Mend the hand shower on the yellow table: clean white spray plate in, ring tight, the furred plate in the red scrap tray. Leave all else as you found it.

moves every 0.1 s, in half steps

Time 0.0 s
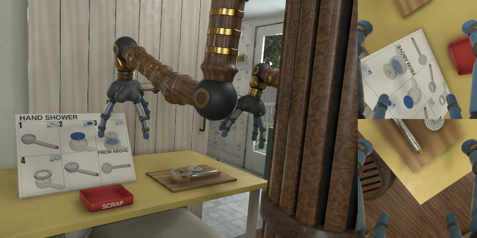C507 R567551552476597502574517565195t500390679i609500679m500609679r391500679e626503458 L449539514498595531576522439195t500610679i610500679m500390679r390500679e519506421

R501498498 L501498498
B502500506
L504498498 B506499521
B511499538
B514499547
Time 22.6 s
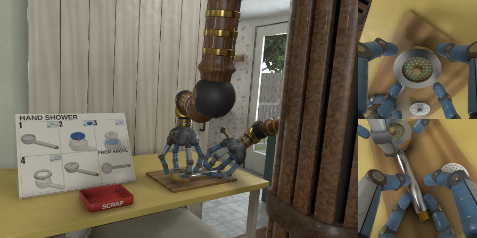C507 R537590551425564486532554578040t500470679i530500679m500530679r470500679e624504471 L504585529500600499403500475102t500561679i560500678m500440679r439500679e519505427

L502498499500592500500
L500498500502592499500
Rr507504497 L499498498502592499500
L500498497501592502500
Rm495496498 L500498497501574502500
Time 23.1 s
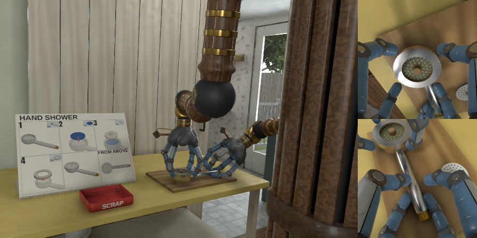C507 R537590551425564486532554578039t500470679i530500679m500529679r470500679e624504471 L504585529500600500421500562102t500561679i560500678m500440679r439500679e519505426

L500498497500536500500
hold
hold
Lt500498500i498500501m500503500r503500500
L502498499500498500500t500492500i493500501m500508500r508500500
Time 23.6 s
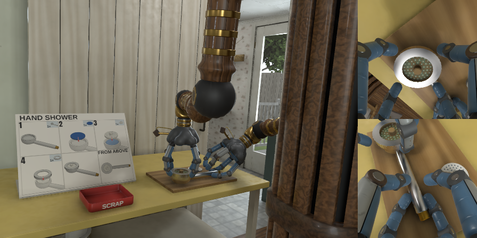C507 R537590551425564486532554578039t500470679i530500679m500529679r470500679e624504471 L504585529500600500432500573099t500560679i560500679m500441679r440500679e519505426

Rr507504498 L502498499500496500500t500488500i488500500m500512500r512500500
L502500499500494500500t500498499i497500499m500503499r503500499
L499500498500484500500t500495499i492500498m500508498r508500498
L500500497500470500500t500491497i486500496m500514496r514500496
L502498499500444500500t500487497i482500495m500518495r518500495
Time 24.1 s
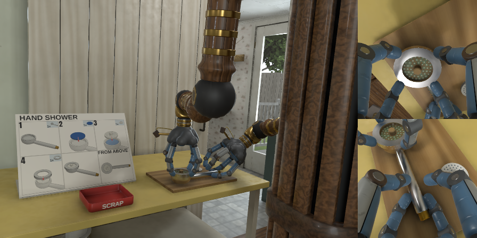C507 R537590551425564486532554578040t500470679i530500679m500530679r470500679e624504471 L504585529500600499419501558084t500552678i552500678m501449678r448500678e519505427

L502498499500418500500t500489497m499517495
L499500498501408502500
Rr506504497 L499500498500408500500
L500500497500406500500r516501495
L500500497500406500500
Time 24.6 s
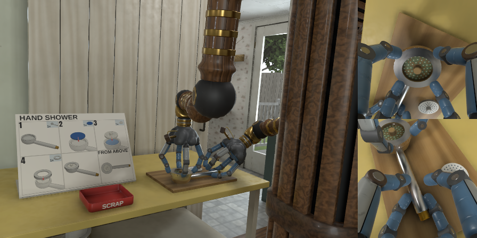C507 R537590551425564486532554578040t500470679i530500679m500530679r470500679e624504471 L504585529500600500404500473083t500552678i551501678m501449678r449500678e519505426

Rm495496497 L500500497500408500500
L500500497500408500500
L500500497500406500500
Rm495496498 L500500497500406500500
L500500497500408500500
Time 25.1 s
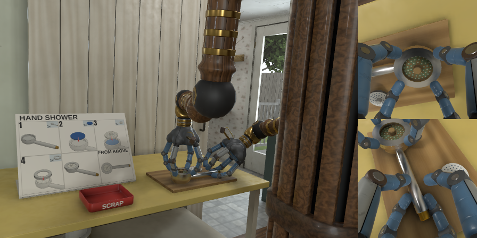C507 R537590551425564486531554578040t500470679i530500679m500530678r471500679e624504471 L504585529500600500462500408083t500552678i551501678m501449678r449500678e519505426

L500500497500408500500
L502500499500408500500i484498496
L502500499500408500500
Rm495495499 L500500497500406500500
L500498497500406500500
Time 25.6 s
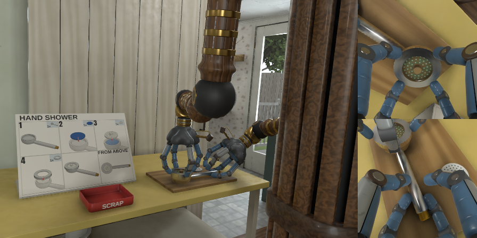C507 R537590551425564486531554578040t500470679i530500679m500530679r471500679e624504471 L504585529500600500550500413083t500552678i551500678m501449678r449500678e519505426

Rr506503498 L502498499500408500500
L502500499500408500500
L500502497499408498500t500494498i490499497m499508498r509501498
L502506496499408498500t500499500i495500499m500504499r507500499
L503506497500406500500i494500498m500505499r507500499
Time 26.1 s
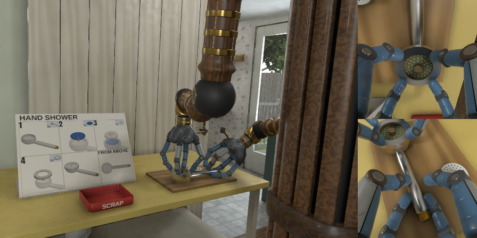C507 R537590551425564486532554578040t500470679i530500679m500530679r470500679e624504471 L504584530500600500599500486070t500544676i547500677m501455676r453500677e519505427

Rm494495498 L503506497500406500500t500500501i492500498m500506499r508500498
L503506497500408500500t500499500i491500497m499508498r509500498
L503506497500408500500i490500497m499509497r510500497
L503506497500408500500t500498499i489500497m499510497r511500497
L504506499501408502500
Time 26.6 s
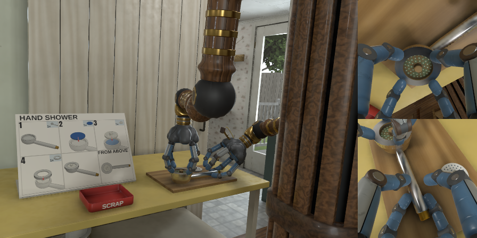C507 R537590551425564486532554578040t500470679i530500679m500530679r470500679e624504471 L504583529500600499572500569070t500544676i547501677m501455677r453500677e519505427

L504506499501408502500
L502506499500408500500
Rm495495497 L502504499500426500500
Rr506503497 L503500500500462500500
L503494500
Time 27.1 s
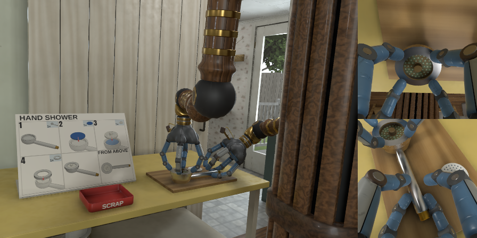C507 R537590551425564486532554578040t500470679i530500679m500530679r471500679e624504471 L504583529500600499518501598070t500545676i547501677m501455677r453500677e519505426

L503488500
L502486499i490499497r511500497
L502490499
Rr506503498
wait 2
L500500497
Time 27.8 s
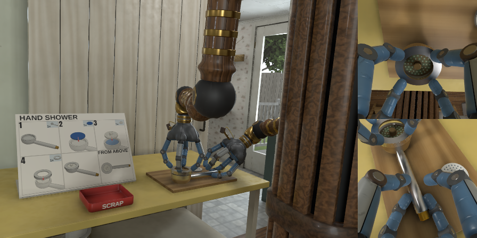C507 R537590551425564486532554578040t500470679i530500679m500530678r470500679e624504471 L504581529500600500519500598070t500545676i546501677m501456677r453501677e519505426

Rm494495498 L499504496
L499506496
L500504497
L500502497
L500502497
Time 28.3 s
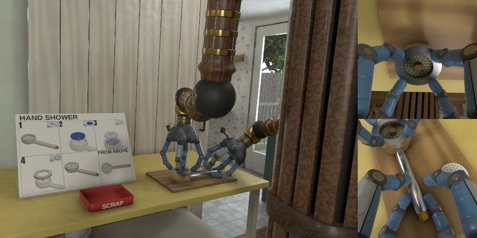C507 R537590551425564486532554578040t500470679i530500679m500530679r470500679e624504471 L504583529500600499519500598070t500545676i546501677m501456677r453501677e519505426

Rm495495499
hold
hold
Rm495495498 Lt500498499i492499497m499506498r509499497
L500500500501502502500t500505501i501499500m499497500r500499500
L500500500501504502500t500513502i511499501m499487502r490499501
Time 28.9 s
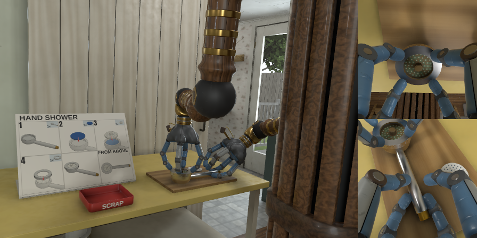C507 R537590551425564486532554578039t500470679i530500679m500529679r470500679e624504470 L504583529500600500520500598072t500547677i546501677m500455676r453500677e519505426

L502500499500508500500t500515503i515499502m499483503r486499502
Rr507503498 L502502499500520500500i514499502m500486502r486500502
L500504500500532500500i507499501r492500501
L500506500500536500500r497500500
L502506499500534500500
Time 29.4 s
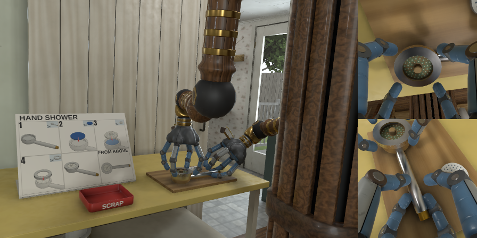C507 R537590551425564486532554578039t500470679i530500679m500529679r470500679e624504470 L504585529500600500544500590101t500560679i560500679m500440679r439500679e519505426

Rm495496497 L502506499500534500500
L502506499500532500500
L502502499500520500500
hold
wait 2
L500500500t500494500i494500500m500506500r506500500
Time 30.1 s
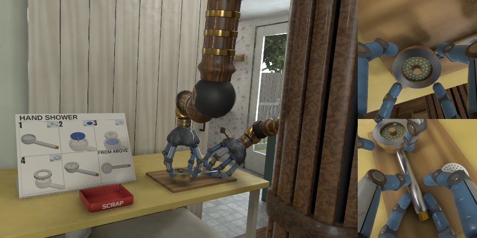C507 R537590551425564486531554578040t500470679i530500679m500530678r471500679e624504471 L504586529500600499560501580101t500560679i560500679m500439679r439500679e519505427

Rm496495498r506503497 Lt500488500i489500500m500511500r511500500
L500498500500498500500t500488500i488500500m500512500r512500500
L500498500500494500500t500497499i496500499m500504499r505500499
L499498498500484500500t500494497i491500497m500509497r508500497
L500500497502474499500t500489496i484500495m500516495r515501495
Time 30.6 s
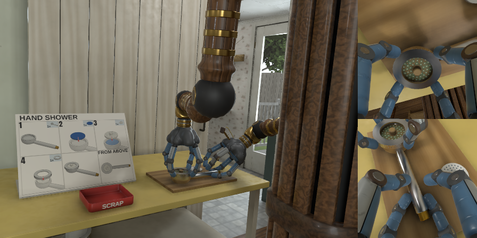C507 R537590551425564486532554578040t500470679i530500679m500530678r471500679e624504471 L504586530500600499555501584087t500553679i554500679m500446679r447499679e519505427

Rm495495499 L502498499502466499500t500488496i482499495m499518495r517501495
L500496500501462502500i483497495r516503495
L500496500501462502500i485495495m495517495r517507495
Rm493493497 L500494500500464500500i486492496m492517495r517511495
Rr504501499 L500492500500472500500m490517495r518514495
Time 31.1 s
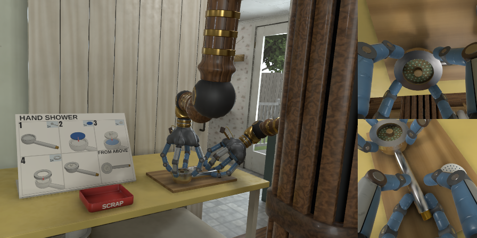C507 R537589551424564486531554578042t500470679i530500679m502532680r473502678e624504471 L504585529500600499527501596084t500551678i549504677m506448678r444492678e519505427

Rm492492496r503500499 L498490501501482502500i489491497m489516495r519516495
Rm491491496 L500486503i490496497m488515496r519517495
Rm491490495r501499500 L501484502t500488497i492499498m489513497
Rm493489495 L501492502500494500500t500494498i491503497m502510497r516499496
Rm493489495r500501501 Lt500499500i489502497m504508498r514496497
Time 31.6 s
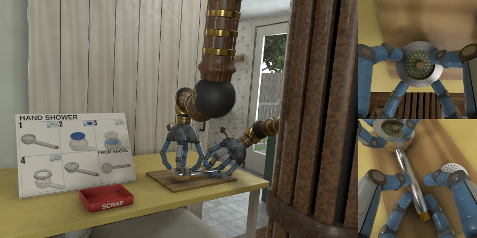C507 R537590551424564486531554578042t500470679i530500679m499532680r473499678e624504471 L504582529500600500520500598065t500541675i549500678m496457676r451504677e519505426

Rm494489495 Li487500496r512496497
Rr500504500
Rm497490496r501505500
Rr501506500
Rm498491496 Li487498496m501506498r510499497
Rm498491496r502507499 Lt500506502i494498498m501499500r503499499
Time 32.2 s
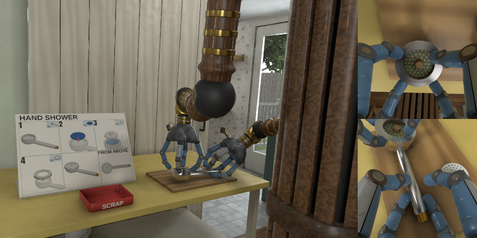C507 R537590551425564486532554578039t500470679i530500679m498529679r470498679e624504471 L504582530500600500518500598066t500542676i550502678m499457676r452501677e519505427

Rm499492496 Lt500515503i505498500m501488502r492499501
Rr503507499 L500500497t500519503i512498501m501482503r486500502
R502498499m499493497 Li513499501m500483502r486500501
Rm498495498 Li509500501m500490501r491500501
Rm498496498r506505498 Lm500497500
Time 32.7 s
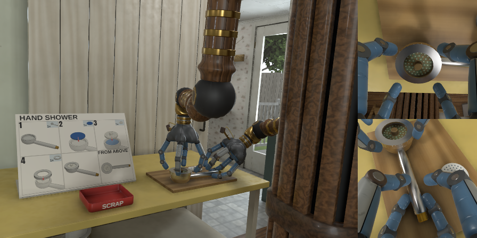C507 R537590551425564486532554578036t500470679i530500679m500526677r468500680e624504471 L504583530500600500518500598104t500561679i562500679m500438679r438500679e519505426

hold
Rm498497499r507505497
Rm498498499
Rr507504497
Rm497498500r507504497 L502500499
Rm497499500r508503497
hold
Rm496499499
Rr508502496
Rm496500499
Rm495500500 L500498500500510500500
